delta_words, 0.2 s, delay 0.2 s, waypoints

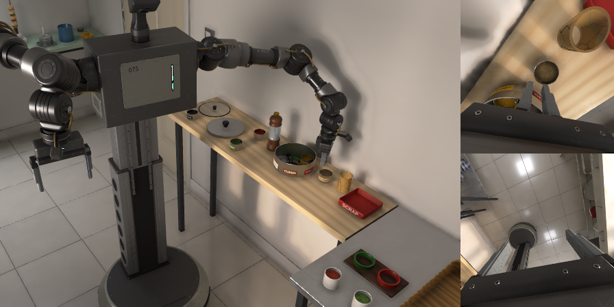R -394 708 949, 0 100 0, -86 0 -51, 110. L 446 1104 1664, -1 100 0, -36 0 -93, 18. Base. Camera 1185, 2 54 84, 100 -4 0

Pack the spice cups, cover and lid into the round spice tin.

R left 2 up 1 away 1 tipaway 0 L right 12 down 13 near 22 tipaway 0 B500500500
